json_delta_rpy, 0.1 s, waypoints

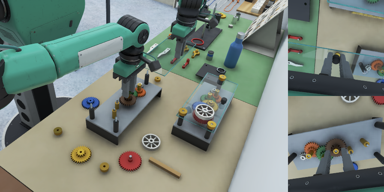R 522 -65 104, 0 0 -100, 0 -100 0, 25. L 578 184 150, 0 0 -100, 0 -100 0, 17. Base. Camera 843 -570 605, -35 67 -65, 85 52 9

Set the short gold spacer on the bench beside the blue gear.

{"right": {"position": {"x": -0.9, "y": 0.2, "z": -7.3}, "rotation": {"roll": 0.1, "pitch": 0.3, "yaw": 0.0}}, "left": {"position": {"x": 0.0, "y": -0.2, "z": 0.5}, "rotation": {"roll": 0.0, "pitch": 0.1, "yaw": 0.0}, "grip": 0.00}}
